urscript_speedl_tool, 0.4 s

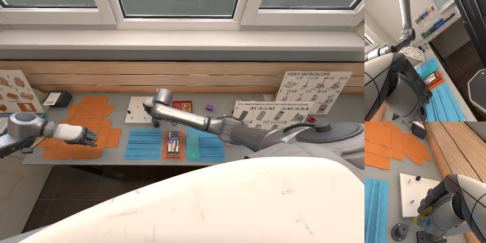R -182 693 454, 0 100 0, -83 1 56, 4, tips 17 41 133, 25 61 134, 7 62 134, -11 37 72. L -407 593 217, 30 95 0, -95 30 0, 0, tips 23 -48 87, 19 -50 134, 6 -47 80, -11 -44 71. Base. Head -18 60. Camera 833, 0 87 50, 100 0 0

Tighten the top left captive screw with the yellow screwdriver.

speedl(in_tool([0.000, -0.026, 0.001, -0.02, 0.01, -0.69]), a=5) # right
rq_move(255) # right
set_thumb([0.000, 0.000, 0.000]) # right
set_index([0.000, 0.000, 0.000]) # right
set_middle([0.000, 0.000, 0.000]) # right
set_ring([0.000, 0.000, 0.000]) # right
speedl(in_tool([0.000, 0.000, 0.000, 0.00, 0.00, 0.00]), a=5) # left
rq_move(255) # left
set_thumb([0.000, 0.000, 0.000]) # left
set_index([0.000, 0.000, 0.000]) # left
set_middle([0.000, 0.000, 0.000]) # left
set_ring([0.000, 0.000, 0.000]) # left
set_base([0.000, 0.000, 0.000])
set_head([0.00, 0.00])
